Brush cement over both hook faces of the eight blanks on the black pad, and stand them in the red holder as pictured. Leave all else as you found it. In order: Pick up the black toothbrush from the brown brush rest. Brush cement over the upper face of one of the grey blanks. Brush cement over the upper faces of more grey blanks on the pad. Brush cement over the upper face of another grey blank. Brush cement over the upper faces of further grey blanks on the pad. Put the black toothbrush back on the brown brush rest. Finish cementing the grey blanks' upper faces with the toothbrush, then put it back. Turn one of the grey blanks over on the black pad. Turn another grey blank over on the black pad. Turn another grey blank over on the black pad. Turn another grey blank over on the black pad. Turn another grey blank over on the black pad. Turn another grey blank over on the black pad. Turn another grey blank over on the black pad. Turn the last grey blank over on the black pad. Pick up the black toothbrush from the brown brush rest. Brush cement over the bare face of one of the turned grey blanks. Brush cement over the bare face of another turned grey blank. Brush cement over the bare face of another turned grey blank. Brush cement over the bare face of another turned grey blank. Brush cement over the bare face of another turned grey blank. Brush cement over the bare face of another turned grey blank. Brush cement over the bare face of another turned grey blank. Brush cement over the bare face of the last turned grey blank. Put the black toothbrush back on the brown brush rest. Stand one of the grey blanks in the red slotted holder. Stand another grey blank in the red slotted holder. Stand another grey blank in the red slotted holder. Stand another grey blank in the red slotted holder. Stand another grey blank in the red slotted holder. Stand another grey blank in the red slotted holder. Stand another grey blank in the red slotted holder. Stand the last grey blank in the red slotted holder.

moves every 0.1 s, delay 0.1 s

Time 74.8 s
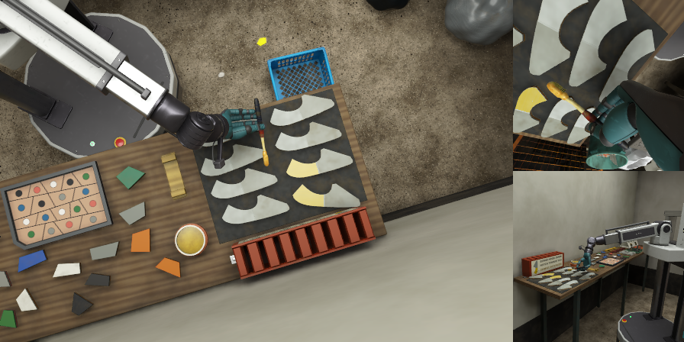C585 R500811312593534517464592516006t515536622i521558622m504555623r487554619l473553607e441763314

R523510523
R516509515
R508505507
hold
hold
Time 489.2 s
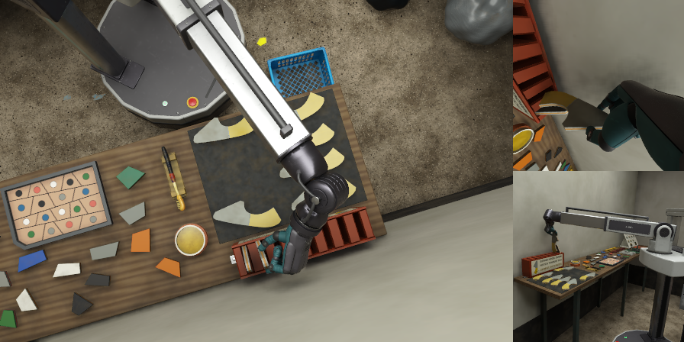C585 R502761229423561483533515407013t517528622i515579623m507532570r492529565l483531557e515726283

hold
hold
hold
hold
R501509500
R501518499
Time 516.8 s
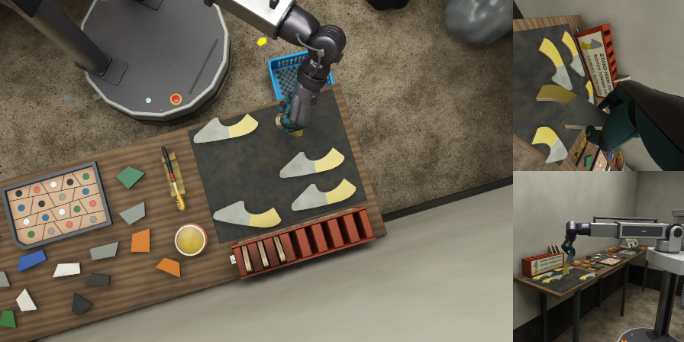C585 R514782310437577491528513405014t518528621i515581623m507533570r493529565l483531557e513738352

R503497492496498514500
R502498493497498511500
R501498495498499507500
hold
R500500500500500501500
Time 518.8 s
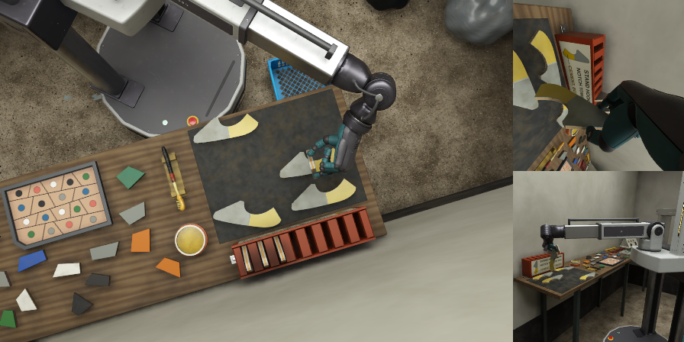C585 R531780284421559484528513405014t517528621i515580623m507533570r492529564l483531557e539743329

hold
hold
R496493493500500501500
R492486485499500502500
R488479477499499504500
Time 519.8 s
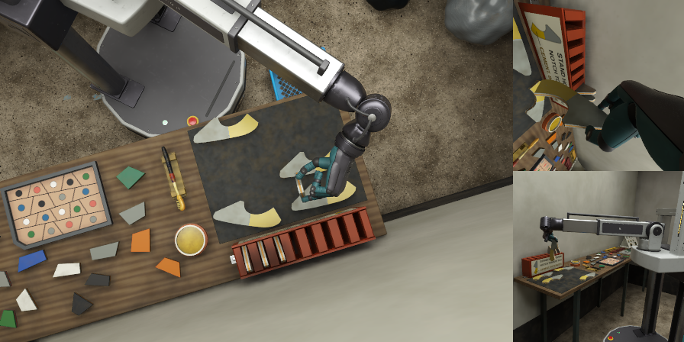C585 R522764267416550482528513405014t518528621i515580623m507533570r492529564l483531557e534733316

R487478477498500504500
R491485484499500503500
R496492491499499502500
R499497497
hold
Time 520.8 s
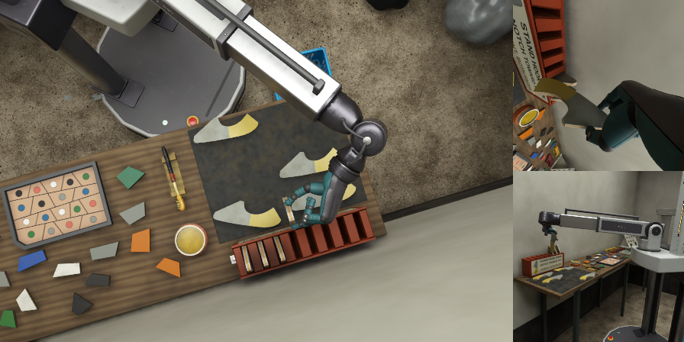C585 R517754253411541479529514406014t518528621i515580623m507533570r492529564l483531557e532728304

R512506467501498506500
R511506469501499503500
R508507476
R504508485
R501506494
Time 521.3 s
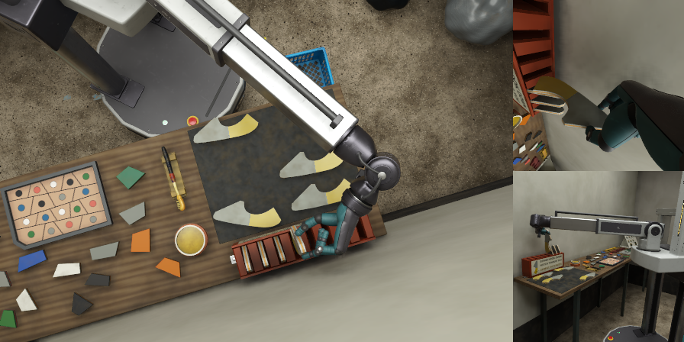C585 R522758236408534478530520407014t518528621i515580623m507533570r492529564l483531557e540734288

R500502499
hold
hold
hold
R501500500
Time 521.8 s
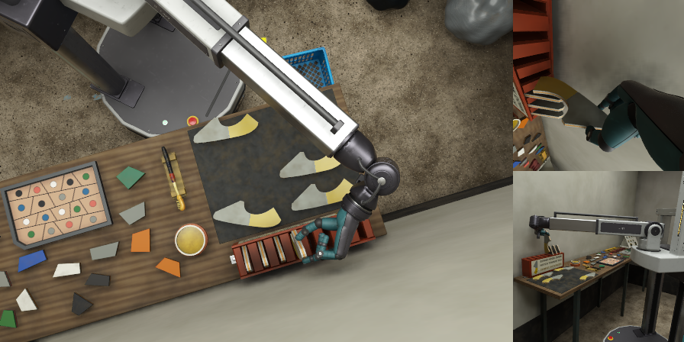C585 R522759235409534477530520407014t518528621i515580623m507533570r492529564l483531557e540734288

R501502500499500500500
R501508500
R501513499
R501509499
hold
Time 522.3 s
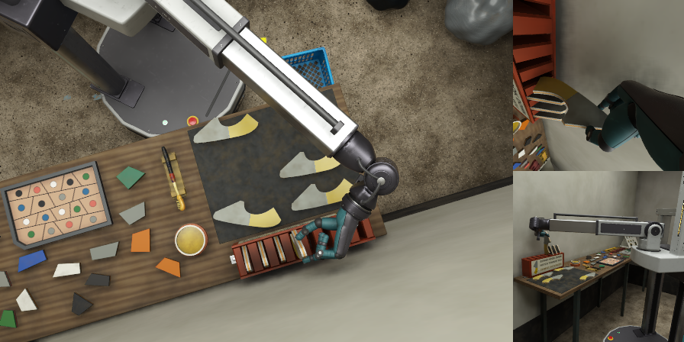C585 R523762235409534477530519407014t518528621i515580623m507533570r492529564l483531557e540737288

R500500500
hold
R500501499
R500508499500501499500
R500517499
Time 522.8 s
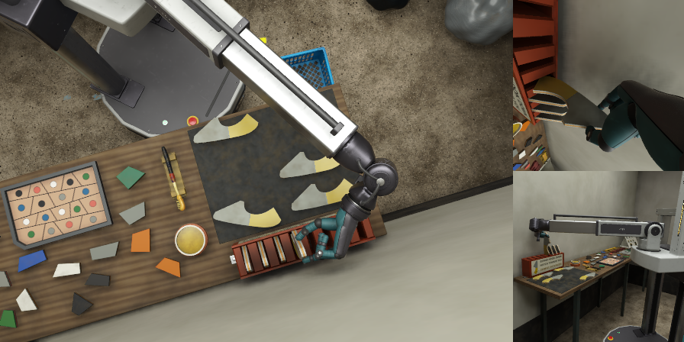C585 R523763235409534477530519407014t518528621i515580623m507533570r492529564l483531557e540738288

R500526499500501500500
R500532498
R501536498
R501537498
R501531498
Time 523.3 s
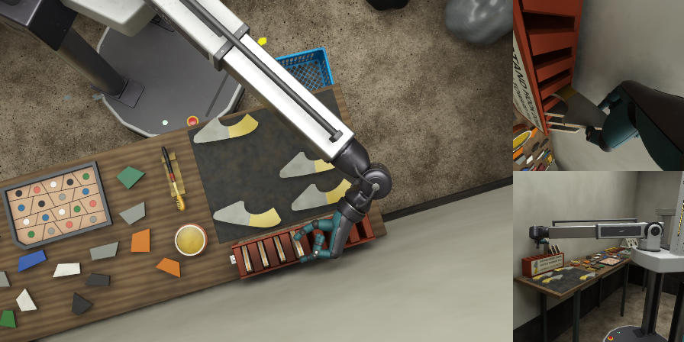C585 R523780234408534479529519406014t518528621i515580623m507533570r492529564l483531557e541754287

R500524497
R500519498
R501514499
R501507500
hold
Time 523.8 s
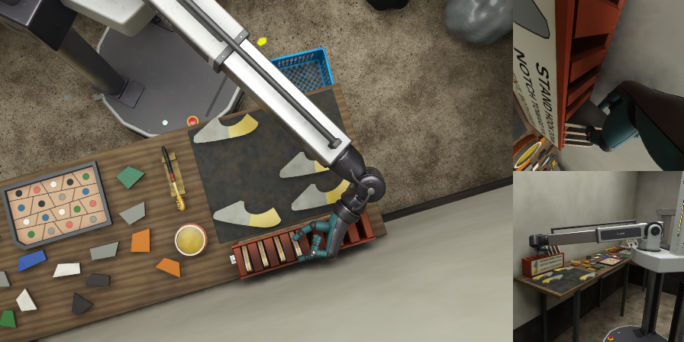C585 R523791233408534478529519406014t518528621i515580623m507533570r492529564l483531557e541762286

hold
R500500500
Rt500508498i500491500r500500499
R500499500t500503499i500497500
R500498500t500499500i501500500r499500500l499500500
R500497500i501500500r499500500l499500500
R502498500t500499500i500501500r500500499l501500500
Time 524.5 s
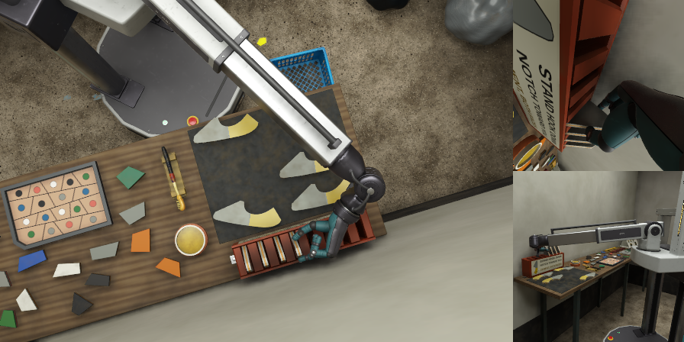C585 R523791233409534478529519406016t518527621i515582623m507533570r492529564l482531556e541762286

R509497505t500499500r501500500l501500500
R515495512t500497500i500503500
R509496527t499490500i500506499m500500505r500500503l500500502
R497498541t498483501i500510499m500501510l500500508
R487500547500501497500t498481501i500511498m500502511r499501509l500501510
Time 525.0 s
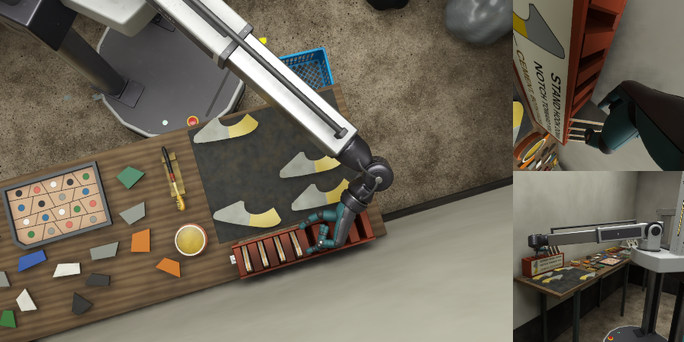C585 R526789245409534478529518406028t517517622i515589622m507533575r492529567l483531559e543760296

R481502542501502493500i500507498m499503510l500500505
R479505531501503488500i500502500m499503507l500500505
R479507518502504484500i500499500m500502505r500501503l500501506
R480508508502505483500i500498501r500501503
R481509503502505482500i500498501r500501502l500501502
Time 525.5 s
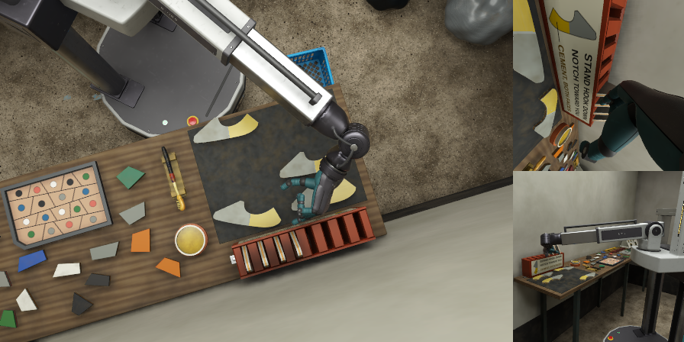C585 R516793259418555484528513405046t515504622i515594621m507536586r492530577l482532569e528756309

R483508500502504482500i500498501r500501501l500501502
R483508498501504483500i500497501
R483508497501504483500
R483508497502504482500i500499500
R482509497502504482500
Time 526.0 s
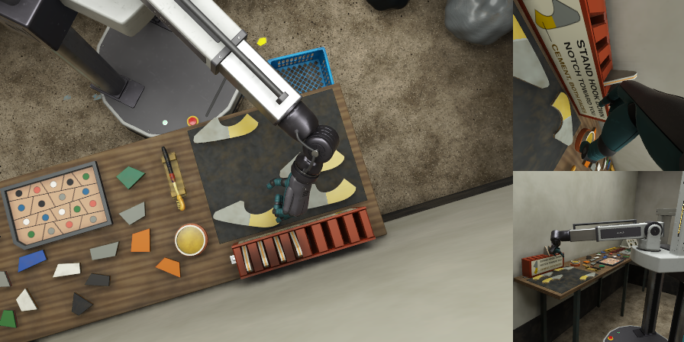C585 R508798259437577490525508403045t515504622i515591622m507536586r492531578l482532570e514753307

R482509497501504483500
R483509498501504483500
R483509498502504482500
R482510497502504482500
R482510497501504483500
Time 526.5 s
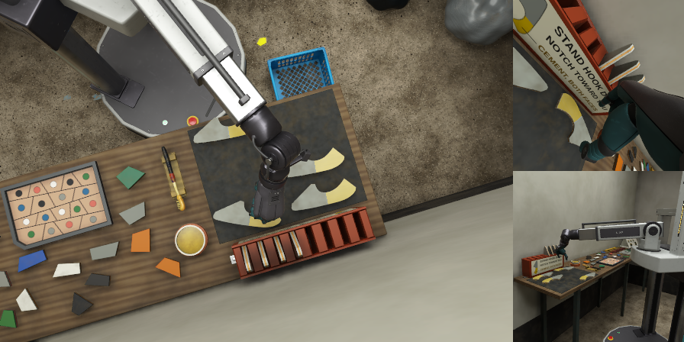C585 R499803258466594497519504402044t515504622i515591622m507536586r492531578l482532570e494751306

R483510498501504483500
R483509498501504483500
R482510498502504482500
R482511498502504482500
R482512497501504483500
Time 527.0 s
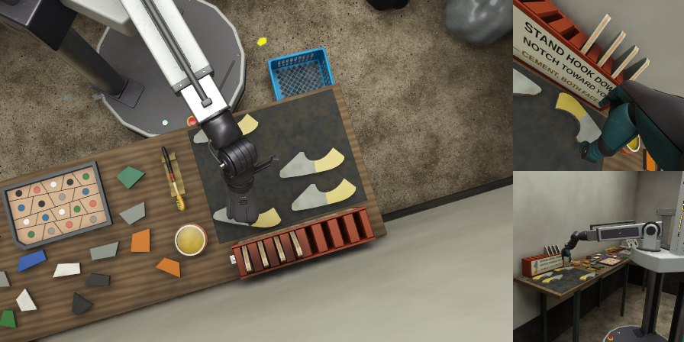C585 R490809257498600501513501401044t515504622i515591622m507536586r492531578l482532570e474754305

R480513497501504483500
R476518497501504484500
R473523497501503486500
R476522497501502492500
R483518498500501497500
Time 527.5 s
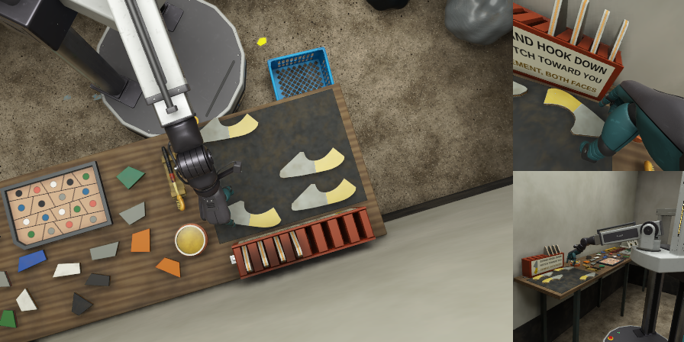C585 R477820255528596502506500400044t515504622i515591622m507536586r492531578l482532570e450766305

R492510499
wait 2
R501500500
Rt500502500
Rt501511501
Rt501512501
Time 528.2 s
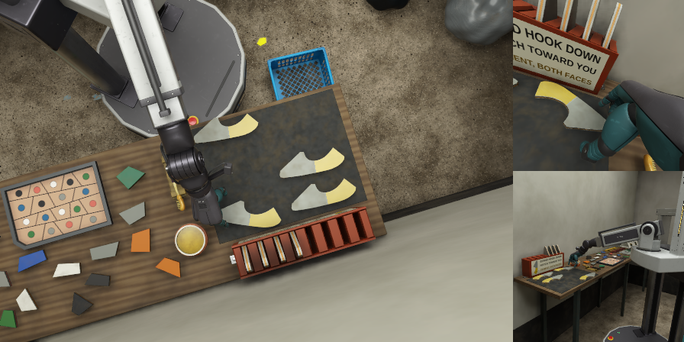C585 R475822255528596502506500400043t515505622i515591622m507536586r492531578l482532570e448768305

Rt501512501
Rt501508500
hold
Rt501503500
Rt501504500
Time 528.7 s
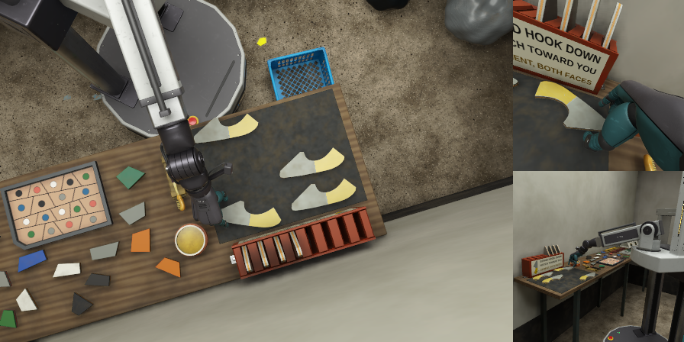C585 R475822255528596502506500400029t517520623i515591622m507536586r492531578l482532570e448768305

Rt500504500
Rt500504500
hold
Rt500502499
hold
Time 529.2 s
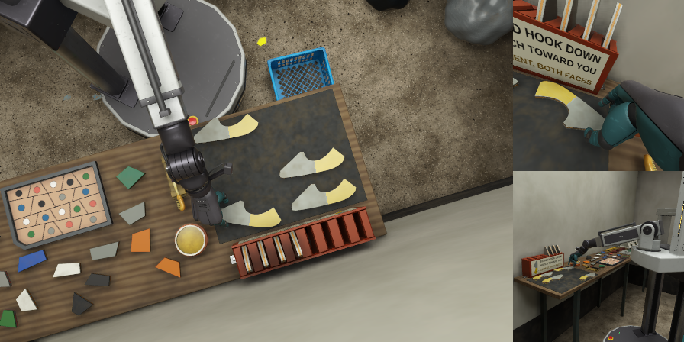C585 R475822255528596502506500400023t518526623i515591622m507536586r492531578l482532570e448768305

R501502499t500502499
R501508499501500501500t501503499
R501514499
R502516500
R501515500t500501500
R501509500
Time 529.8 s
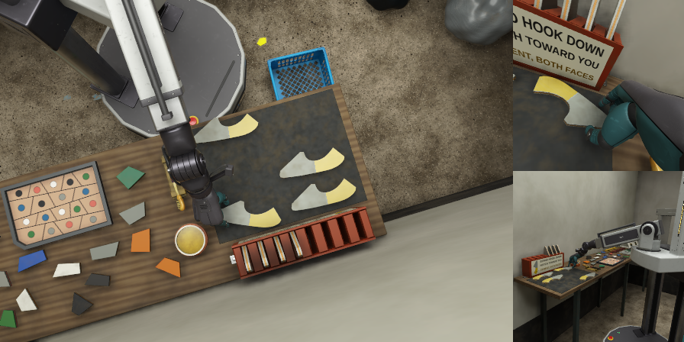C585 R475828255528596503506501400020t518529622i515591622m507536586r492531578l482532570e449773304

hold
hold
hold
Rt497498500i500497500
Rt497500501i500495501
Ri500497500
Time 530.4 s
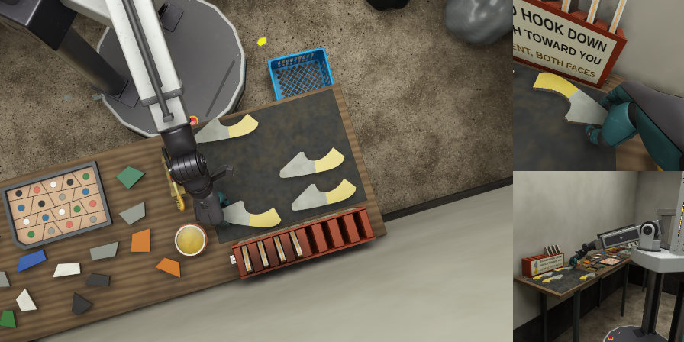C585 R475829255528596503506501400018t518529621i515588622m507536586r492531578l482532570e449773304

Ri500497501
Rt497501500i500495500
Rt497502500i500494500
Rt497499499i500499500
Rt498505498i500495501m500499499r500499498l501500499
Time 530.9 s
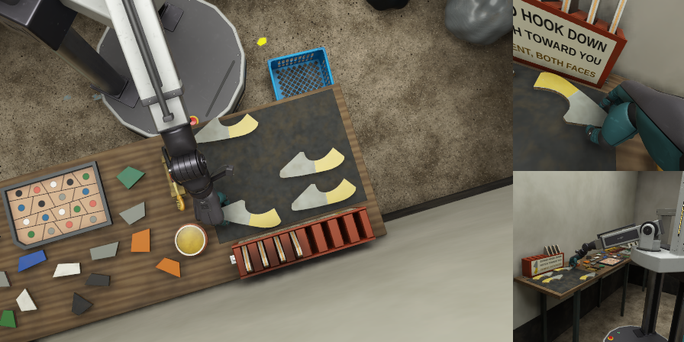C585 R475829255528596503506501400016t518529622i515585622m507536586r492531578l482532570e449773304

Rt499510497i501489501m500498496r500499496l501499496
Rt499512496i501487500l502499496
R501498499500499501500i501488500m500498496r500499496l502499496
R501491499500498502500m500498496r500499496l502499496
R503479499500497505500t500513496i501488500m500498496r500499496l501499496
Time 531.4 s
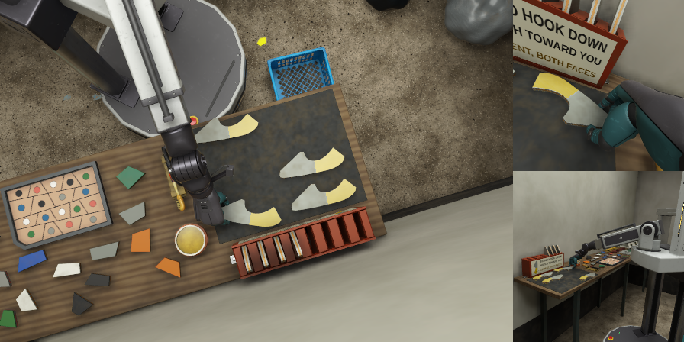C585 R475828255527596503507501400013t517530621i515583623m507534582r492530574l483531565e449773304

R505466498501495509500m500499496r500499496l501499496
R507457498502493513500m500499496r500499496l500500497
R508452498503491514500m500499496r500499496l500500497
R508450498502491514500m500499496r500499496
R508449498502491515500m500500496r500499496l500500498
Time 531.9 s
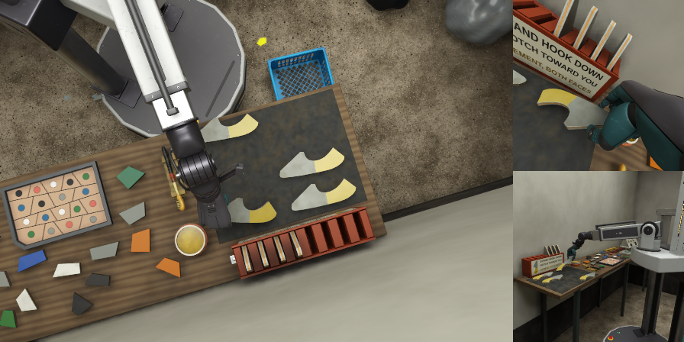C585 R477807254506600508518507402012t516531621i515583623m507532575r492529569l483530559e455755301

R510453499501492515500
R515459500500493515500t502512496m500500498r500500497l500501499
R520466501498494516500m500501498
R525472501497496517500
R528478502496497516500m500501498r500501498
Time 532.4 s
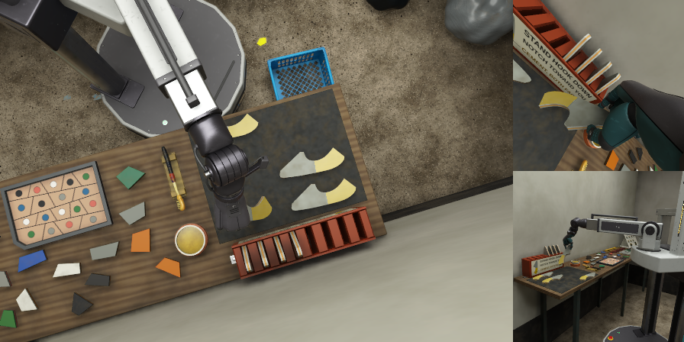C585 R483784255475597506527513405012t517530621i515583623m507532571r492528565l483531557e470734299

R530481503496497516500
R530482503496497516500
R531481503495498517500
R531482503495498517500
R530483503495497517500
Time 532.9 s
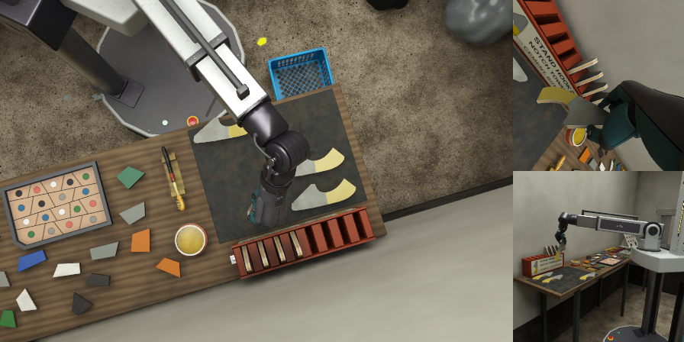C585 R500772256444583495527513405013t517531621i515583623m507533570r492529564l483531557e501727303

R530483503495497516500
R529483503496498516500
R529482503496498517500
R529483503495497517500t502511497i500488500
R529483503495497516500
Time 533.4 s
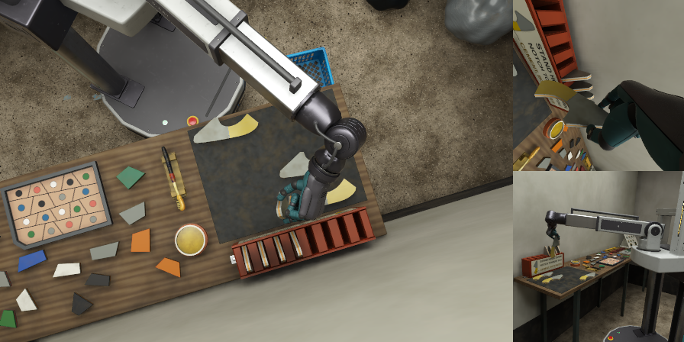C585 R514762258423563487528513405012t517531621i515583623m507533570r492529564l483531557e521726306

R528484503495498516500
R524486502496498514500
R518489501497499510500
R510493501498499506500
R504497500t499511496
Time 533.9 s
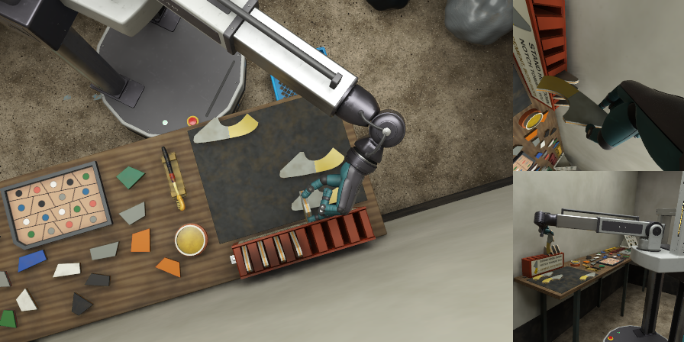C585 R526754259411542480528513405012t519531621i514583623m507533570r492529564l483531557e540728309

hold
hold
hold
hold
R503501493502500502500
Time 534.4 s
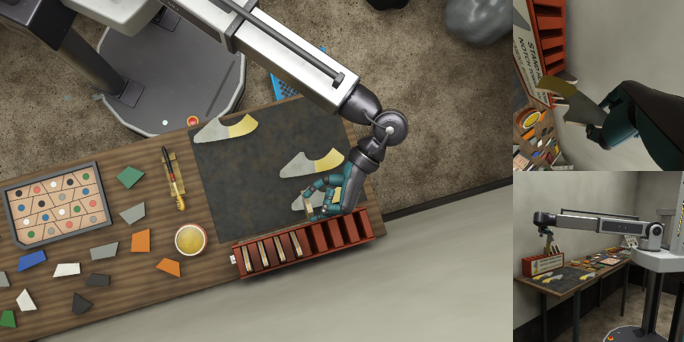C585 R526754259411540479528513405012t518531621i514583623m507533570r492529564l483531557e541728309

R506503484503499504500
R509505475504498505500
R511505469505498506500t499510497
R511505467504498504500
R509505469
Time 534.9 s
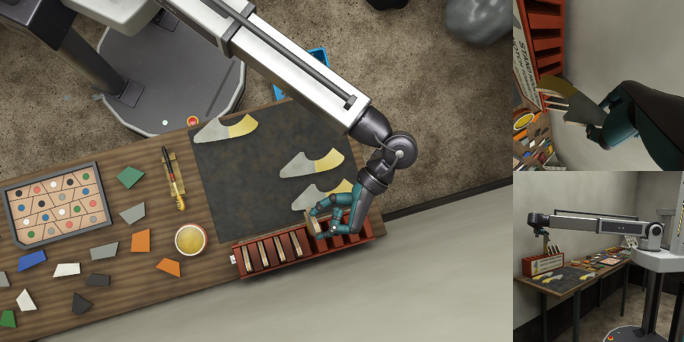C585 R531756245408534480529522407012t518531621i514583623m507533570r492529564l483531557e548731296

R507507477
R504508486
R502505494
R500501498
R500500500
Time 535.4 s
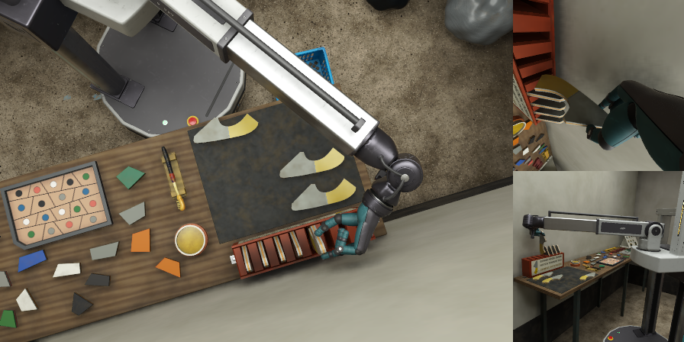C585 R533759238408534480529522407012t518531621i514583623m507533570r492529564l483531557e550733289

hold
R500500500500500501500
hold
hold
R501501501498500501500
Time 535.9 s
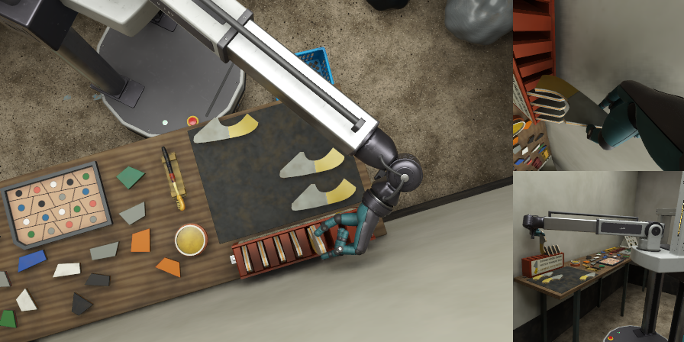C585 R532759238408533479529523407012t518531621i514583623m507533570r492529564l483531557e550734289

R501505501498500502500
R501511500
R500512499
hold
hold
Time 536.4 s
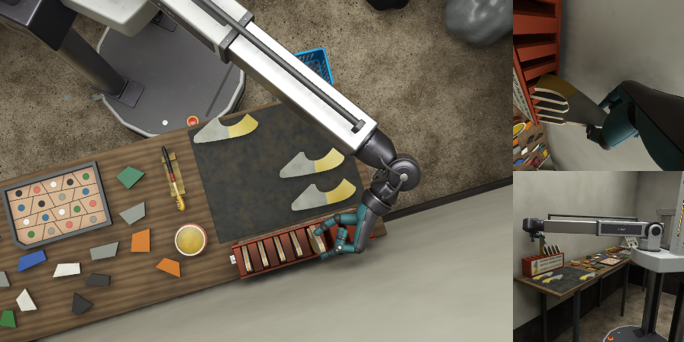C585 R533763238407531479529522407012t518531621i514583623m507533570r492529564l483531557e551738290

hold
hold
R501508499499501499500
R501518498
R500527498t499510497i502488500
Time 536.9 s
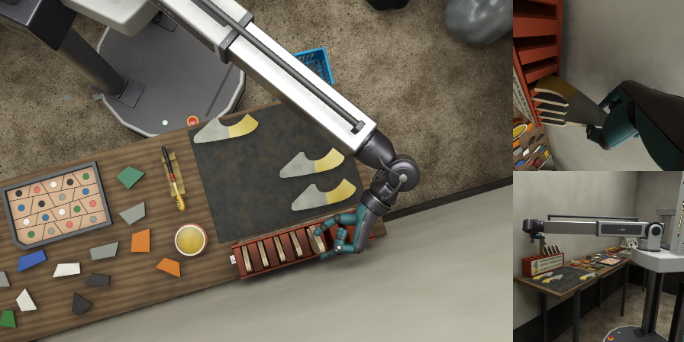C585 R533765238408532479528520406012t518531621i514583623m507533570r492529564l483531557e551739289

R500532499
R501536499
R501537498
R500531498
R500524498
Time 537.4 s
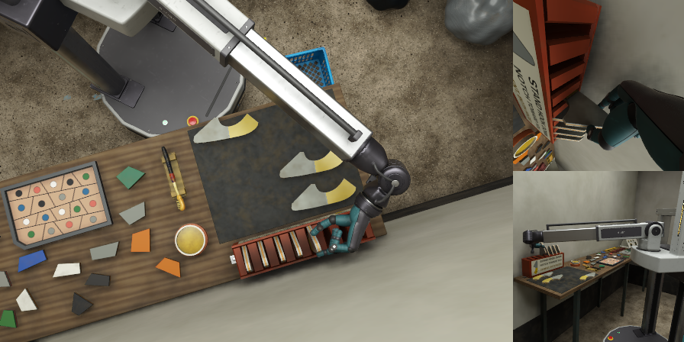C585 R533784237407532479528520406013t517530622i515583623m507533570r492529564l483531557e551755288

R500518499
R501513499
R501507499
hold
hold
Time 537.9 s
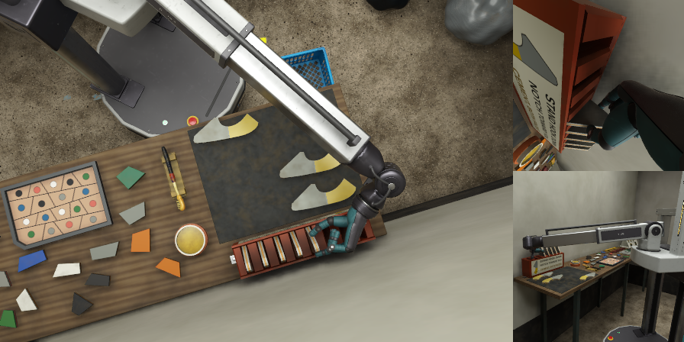C585 R533791237407532479528520406013t517530622i515583623m507533570r492529564l483531557e552763288

hold
R500500500
Rt500508498i500492500
R500499500t500503499i500497500
R500498500t500499500i501500500r500499500
R500498500i500501500r499500500
R501498501t500499500r500501500
R509496506t500499500i500501500r500501500
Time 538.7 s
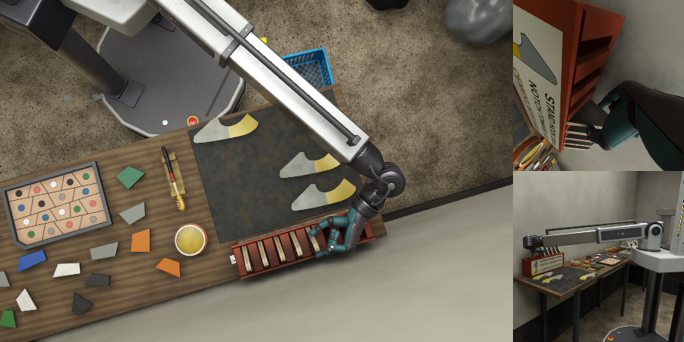C585 R533791237408532479528520406015t517529622i515585623m507533570r492529565l483531557e552762288

R516495513t500497500i500503500
R509496529t499490500i500505499m500500505r500500503l500500504
R496498544500500499500t499483501i500507499m500501510r499501507
R488501549501501495500t498481500i500508498m500502511l500500509
R486504545502501490500t499485500i500507499m499503510r499501505l500500505
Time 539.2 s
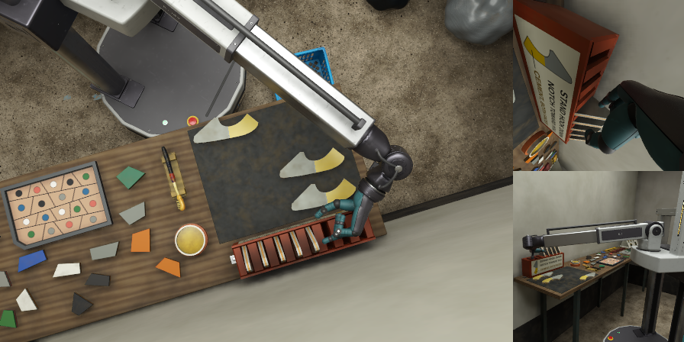C585 R536789252408534479529520406031t516516622i515591622m507533577r492530570l483531561e551760304

R487507534504501486500i500503499m499502507r500501503l500501504
R491508523505501483500t500496500m500502505r500501503l500501502
R493508515505502482500i500498501r500501503l500501502
R493509511505502481500i500498501l500501502
R494509508505501481500i500497501r500500502l500501505
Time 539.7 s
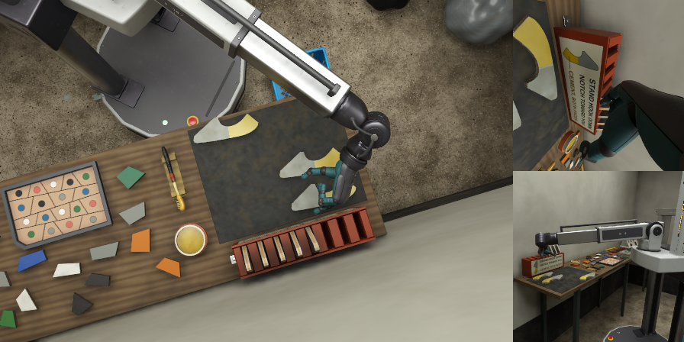C585 R531794266419557483532518407047t515504622i515595621m506536586r492531575l482532566e540755313

R494509507505501481500i500497501
R494509506505501482500r500500501
R495509505504501482500i500498500
R495509505504501481500i500499500
R494509506505501481500
